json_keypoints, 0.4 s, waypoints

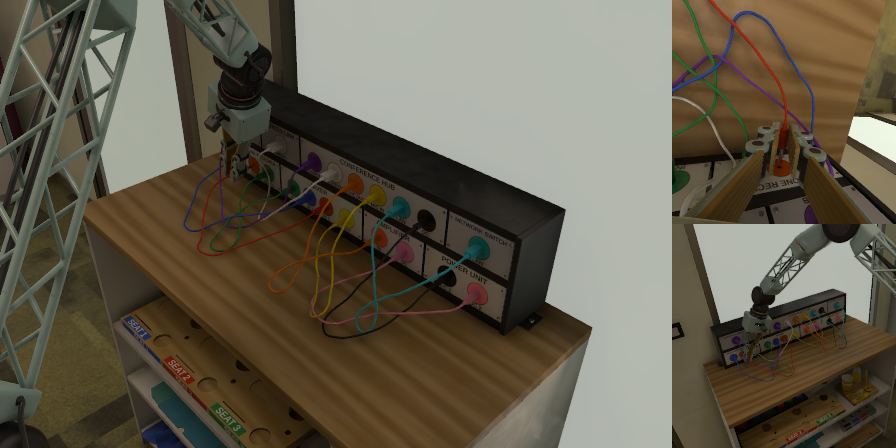R 598 -753 71, 38 -11 -92, 93 -1 38, 13. Base. Camera -547 -3 817, 60 -57 -56, -69 -73 0
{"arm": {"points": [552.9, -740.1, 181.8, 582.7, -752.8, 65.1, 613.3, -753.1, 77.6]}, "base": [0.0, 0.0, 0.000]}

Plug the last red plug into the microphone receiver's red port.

{"arm": {"points": [554.1, -743.6, 183.3, 589.0, -756.4, 68.8, 607.6, -756.3, 76.2]}}
